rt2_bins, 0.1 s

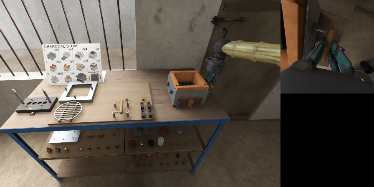R 778 -565 116, 0 -1 -100, -9 -100 1, 16. Base. Head -9 39. Camera 135 -14 617, 76 -12 -64, -15 -99 0

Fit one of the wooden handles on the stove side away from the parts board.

0 128 128 126 128 128 128 255 128 128 128 128 128
